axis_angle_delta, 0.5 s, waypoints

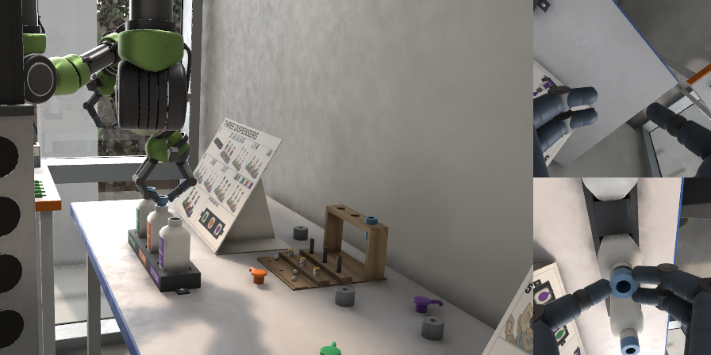R 268 -1 139, -8 4 -100, -93 36 8, 17, tips 0 -18 129, 12 17 130, -12 16 130. L 367 385 242, 0 0 -100, -34 94 0, 45, tips 0 32 130, 12 -31 131, -12 -31 131. Base. Camera -479 -1051 464, 69 69 -20, 71 -70 5

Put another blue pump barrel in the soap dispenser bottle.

right position: 0.0 0.0 -0.7; gripper: 0.2; thumb: 0.0 0.5 -0.2; index: 0.0 -0.5 -0.2; middle: 0.0 -0.5 -0.3
left position: 0.0 0.0 0.0; gripper: 4.5; thumb: 0.0 0.0 0.0; index: 0.0 0.0 -0.1; middle: 0.0 0.0 -0.1
base: 0.0 0.0 0.0
